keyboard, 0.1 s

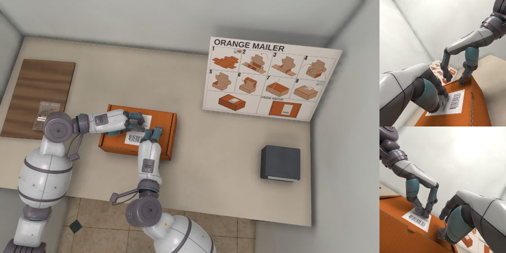R -119 897 244, 9 75 66, 11 -66 74, 23, tips 21 37 153, 30 80 154, 5 81 154. L -180 910 293, 55 82 14, -79 57 -22, 0, tips 19 -56 149, 31 -64 155, 5 -64 154. Base. Camera 1895, 0 95 31, 100 0 0

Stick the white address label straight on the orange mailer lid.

R> z2 L> r12 s1
